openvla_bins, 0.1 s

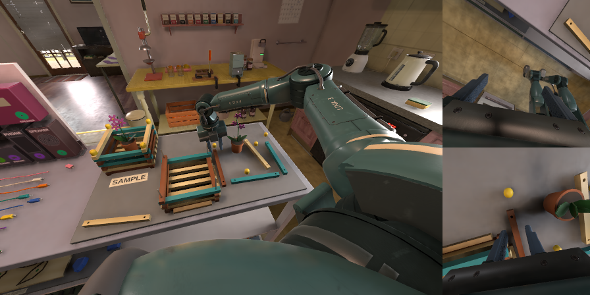R -24 3 646, 13 71 70, 97 -24 7, 36. L -445 264 190, 0 74 68, 86 -35 38, 110. Base. Head -31 43. Camera 513, 0 -73 -68

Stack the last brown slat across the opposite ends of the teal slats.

128 133 133 128 128 128 83 128 128 128 128 128 128 255 128 128 128 128 128
